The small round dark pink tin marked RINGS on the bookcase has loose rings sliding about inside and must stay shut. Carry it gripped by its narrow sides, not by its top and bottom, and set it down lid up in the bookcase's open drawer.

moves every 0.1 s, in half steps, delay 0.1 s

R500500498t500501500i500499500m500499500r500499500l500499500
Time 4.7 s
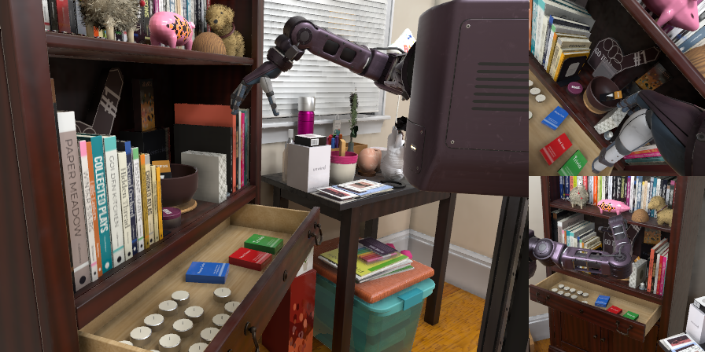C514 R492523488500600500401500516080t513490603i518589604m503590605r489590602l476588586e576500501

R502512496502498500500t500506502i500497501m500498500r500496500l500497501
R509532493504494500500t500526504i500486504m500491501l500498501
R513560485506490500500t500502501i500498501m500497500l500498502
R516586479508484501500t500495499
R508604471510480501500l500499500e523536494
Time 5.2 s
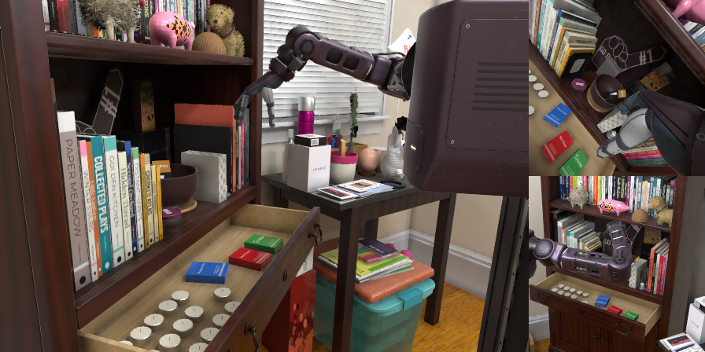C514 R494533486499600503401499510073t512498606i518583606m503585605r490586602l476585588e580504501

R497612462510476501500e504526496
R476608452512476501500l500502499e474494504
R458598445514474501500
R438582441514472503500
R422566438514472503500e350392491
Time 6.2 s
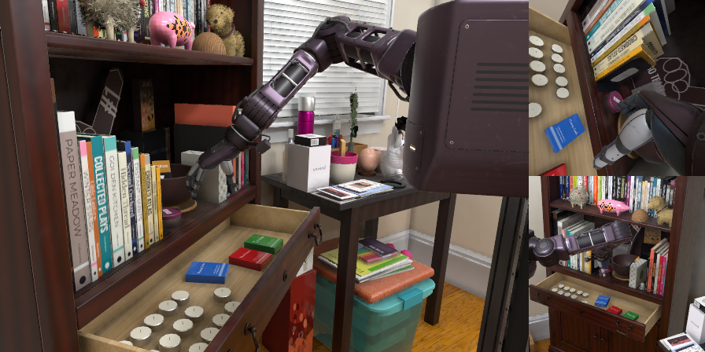C514 R465566462493597522405500470080t512493604i518585605m503586605r489586602l477585587e533481491

R439500461506488502500
R460498475
R481498487
R494498494
hold
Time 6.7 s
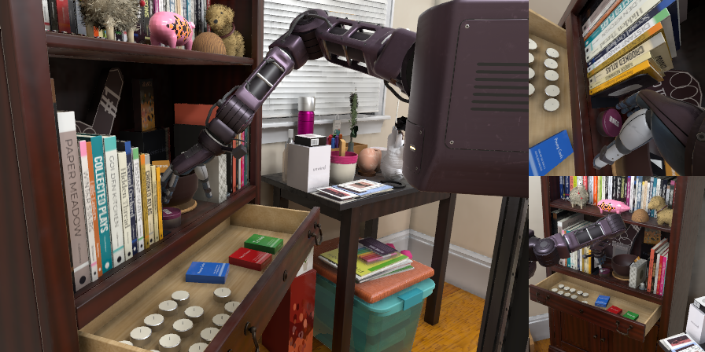C514 R457567457492597524406500465080t512493604i518585605m503586605r489586602l477585587e523480485

hold
R500498498
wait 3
R502496498
hold
Re504498498
R500498498500498500500
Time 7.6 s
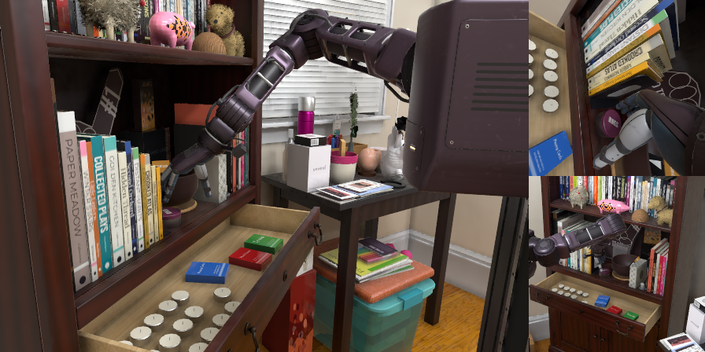C514 R456566457491597524406500465080t512493604i518585605m503586605r489586602l477585587e524480485

Re506502496
Re508502495
Re511506493
Re511502491
Re511502489
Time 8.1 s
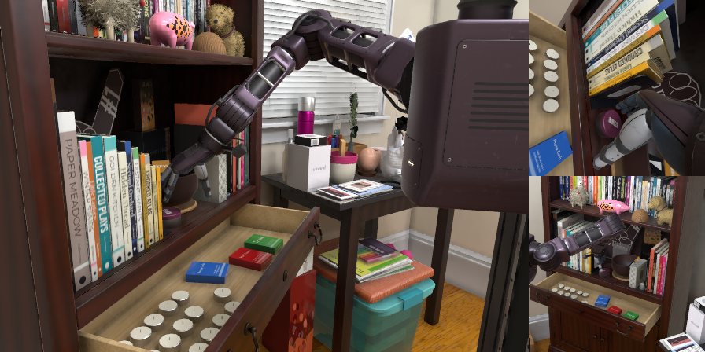C514 R456566457491597524407500464080t512493604i518585605m503586605r489586602l477585587e525481484

Re511502487
Re513504485
Re513504483
Re514502479
Re514502477
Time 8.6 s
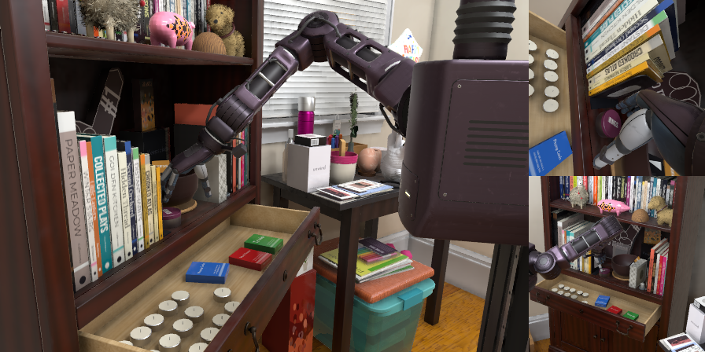C514 R456566457491597524407500464080t512493604i518585605m503586605r489586602l477585587e528482481

Re512502477
Re510500477
Re508500479
Re507502483
Re505502486
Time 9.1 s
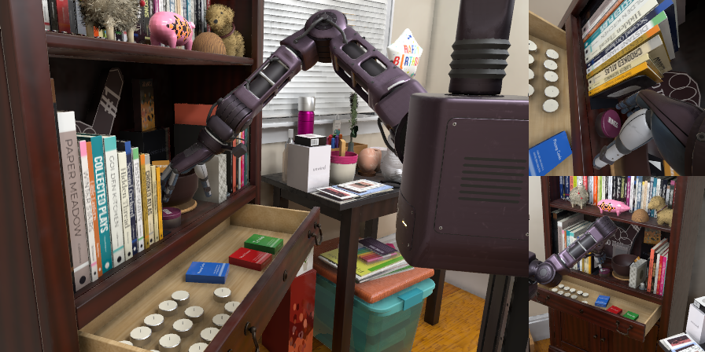C514 R456566457491597524407500464080t512493604i518585605m503586605r489586602l477585587e531482475

R502502498
R502502498
hold
hold
R480506502e486512497
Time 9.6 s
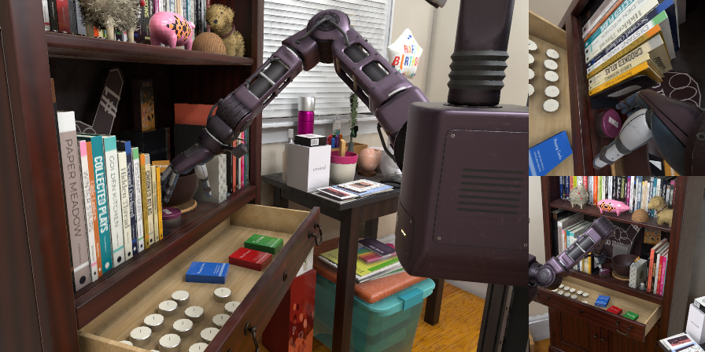C514 R457566457491597524407500464080t512493604i518585605m503586605r489586602l477585587e531482474

R459516507e472528500
R447530510502500500500e461548509
R447540512e462562519
R461548509e468566524
R475548506t500506500i500497500m500494500r500494500l500495502e478562524
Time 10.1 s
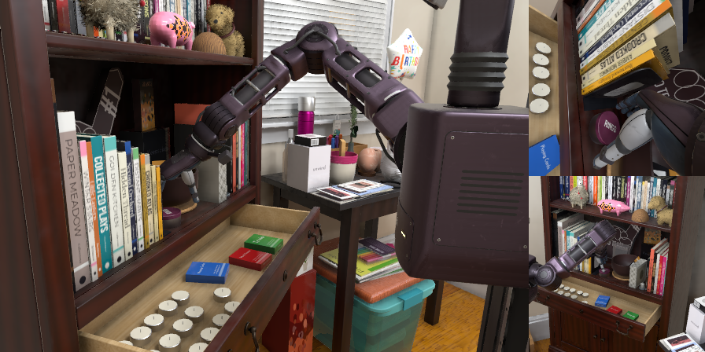C514 R447572459491597525406501465080t512493604i518585605m503586605r489586602l477585587e523493476

R488542503500502502500t500512500i500490500m500488500r500488500l500490504
R494534502t500511500i500490500m500488500r500488500l500489504
R498520498t500509500i500491500m500490500r500494500
Ri500497500m500495500r500495500l500499500
Rt500501500i500497500m500497500
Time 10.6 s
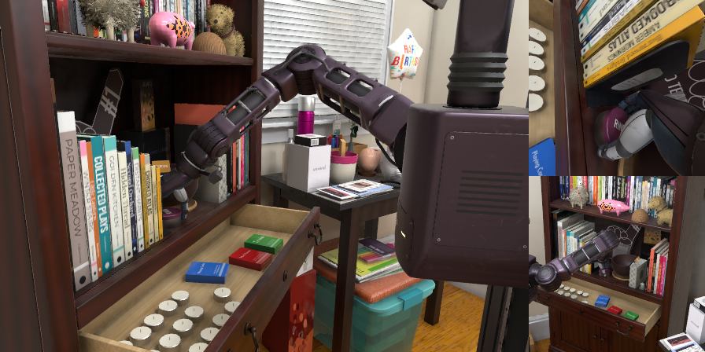C514 R444580460491597524406500465055t512505605i518574606m503573605r490574602l477571593e521500478

Rt500504500i500501500m500499500r500496500l499501499
Rt501511500i500497500m500498500l499501499
Rt501519498i500493500m500496499l499501498
Rt501518498i500492500m500494499
Rt501517498i500490500m500492499r500498500l500501498
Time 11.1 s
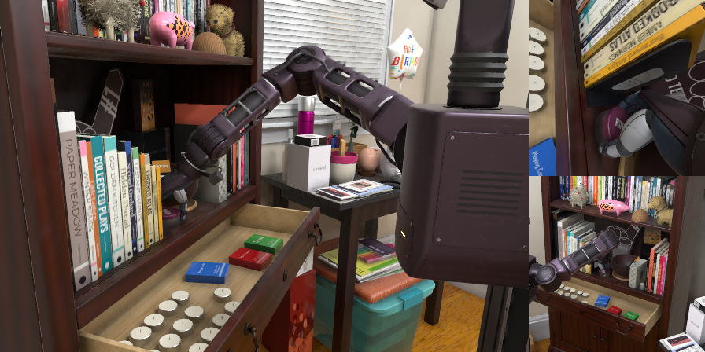C514 R444580460491597524406500465051t513509605i518574606m503572605r490569602l477569592e521500479

Rr500497500l500500499
Rt500517498
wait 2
R508480499e513496509
R516462495500498500500e527492518
R533456494500494500500e540486525
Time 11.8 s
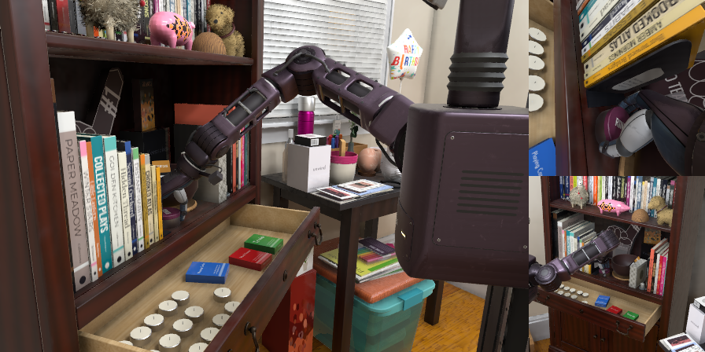C514 R445579460491597525406500465051t513509605i518573606m503572605r489568602l477568591e523499480

R547466494500486500500e546486526
R565480493500478500500e558488532
R581490492500472498500e569496539
R593496491500470498500e577502542
R601498492500468498500t499517498r500497500e587506543
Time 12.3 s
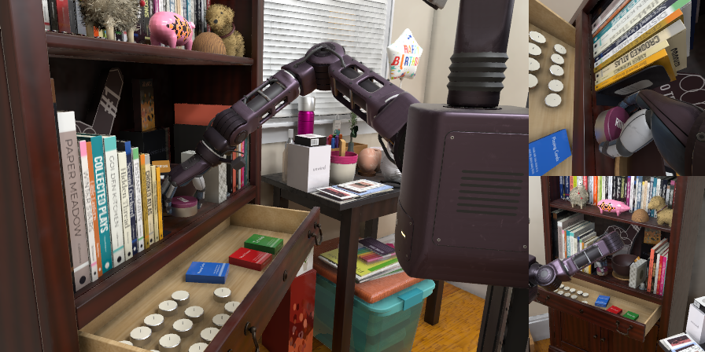C514 R458573459487597523413500452051t513509605i518573606m503572605r489568602l477568591e537497488

R605500490500466500500e591510539
R607502490500466500500e595518537
R601510490500464498500e590528533
R589522491500464498500
R573548491500472498500
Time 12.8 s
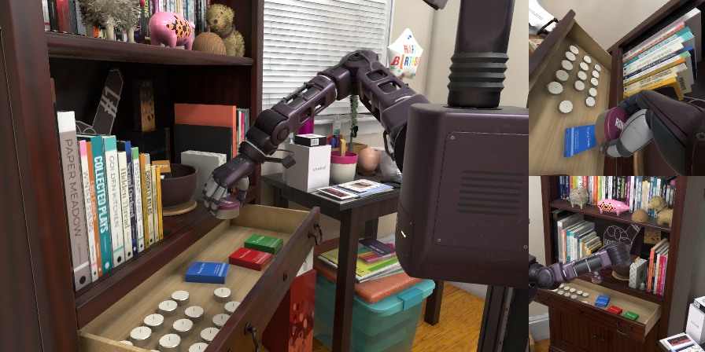C514 R482574457481596519429500429051t513509605i518573606m503572605r489568603l477568591e559503496

R557574492
R537592495
R518600497
R504596498500500498500
R500592498
